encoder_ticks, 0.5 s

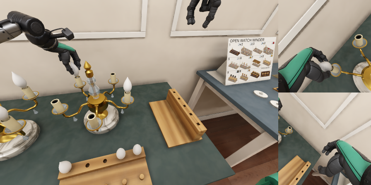R joints 137 62 -92 85 97 -86 13, 537 -329 464, 1 1 -100, 98 20 1, 44, tips 15 17 124, 24 76 125, 6 76 125, -10 40 66, -21 39 60. L joints 102 34 -83 70 79 -66 20, 680 149 251, -4 -1 -100, -95 30 3, 28, tips 15 -26 124, 24 -69 125, 6 -68 125, -10 -40 59, -21 -39 54. Torso joints 219. Base. Head -14 32. Camera 154 -22 518, 73 -21 -65, -24 -97 4
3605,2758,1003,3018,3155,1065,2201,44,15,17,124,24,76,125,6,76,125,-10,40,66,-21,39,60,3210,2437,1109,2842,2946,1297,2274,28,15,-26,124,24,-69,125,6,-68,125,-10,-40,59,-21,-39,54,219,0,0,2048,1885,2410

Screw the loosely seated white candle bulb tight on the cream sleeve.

3606,2759,1003,3019,3155,1064,2202,44,15,17,124,23,77,125,6,76,125,-10,40,66,-21,39,60,3170,2367,1208,2617,3201,1225,1656,13,15,-34,123,24,-64,124,6,-64,124,-10,-41,56,-21,-40,52,219,0,0,2048,1885,2410
